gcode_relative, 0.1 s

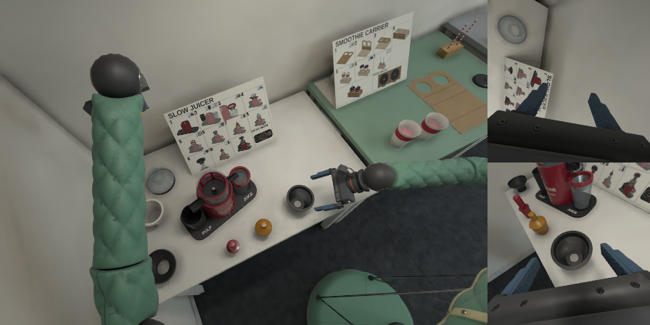R 570 -19 139, 48 60 -65, 78 -62 1, 110. L 1025 315 490, 63 -8 -77, 76 -15 64, 74. Base. Camera 454 346 972, 40 -25 -88, -61 -79 -5

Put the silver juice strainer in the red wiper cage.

T1 G91 G1 X1.6 Y2.2 Z-6.5 A0.3 B-0.1 C-0.3 S109.9
T2 G91 G1 X0.4 Y0.3 Z-0.4
